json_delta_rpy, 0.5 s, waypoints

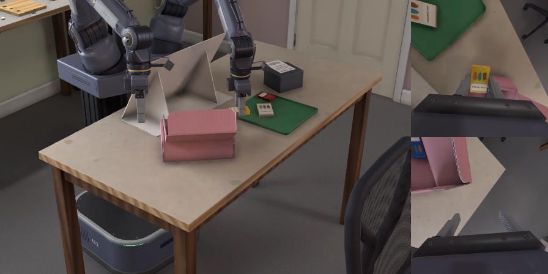R 559 -385 1044, 18 -15 -97, 74 -63 23, 92. L 584 24 920, 0 0 -100, 82 -57 0, 39. Base. Camera 1837 -1409 1897, -61 62 -50, 71 70 0

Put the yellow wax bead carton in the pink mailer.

{"right": {"position": {"x": 0.1, "y": -0.4, "z": 0.1}}, "left": {"position": {"x": -67.8, "y": -192.9, "z": -5.4}, "rotation": {"roll": 0.0, "pitch": 0.1, "yaw": -4.7}, "grip": 0.33}}
